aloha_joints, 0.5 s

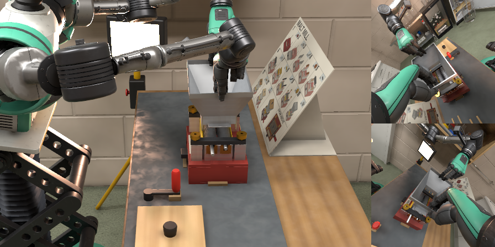R joints -51 131 64 90 145 -64 -62, 513 -132 268, 0 8 -100, 1 100 8, 0, tips 15 42 124, 24 54 127, 6 54 125, -10 43 56, -22 42 51. L joints 86 34 -54 88 101 -89 -38, 514 67 273, -1 1 -100, 1 100 1, 0, tips 15 -41 124, 25 -53 126, 6 -53 125, -10 -43 56, -22 -41 51. Torso joints 213. Base. Camera 386 -1327 858, 3 87 -49, 100 -3 0
[1.500, 0.597, -0.948, 1.533, 1.765, -1.557, -0.662, 0.00, 0.015, -0.041, 0.124, 0.025, -0.053, 0.126, 0.006, -0.053, 0.125, -0.010, -0.043, 0.056, -0.022, -0.041, 0.051, -0.895, 2.284, 1.119, 1.579, 2.530, -1.121, -1.085, 0.00, 0.015, 0.042, 0.124, 0.024, 0.054, 0.127, 0.006, 0.054, 0.125, -0.010, 0.043, 0.056, -0.022, 0.042, 0.051, 0.213, 0.000, 0.000, 0.000]

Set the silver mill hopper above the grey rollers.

[1.464, 0.608, -0.950, 1.547, 1.755, -1.531, -0.667, 0.00, 0.016, -0.066, 0.112, 0.022, -0.042, 0.122, 0.005, -0.038, 0.116, -0.010, -0.043, 0.056, -0.022, -0.041, 0.051, -0.914, 2.287, 1.108, 1.577, 2.520, -1.114, -1.099, 0.00, 0.017, 0.064, 0.113, 0.020, 0.039, 0.119, 0.005, 0.041, 0.118, -0.011, 0.043, 0.056, -0.021, 0.042, 0.051, 0.213, 0.000, 0.000, 0.000]
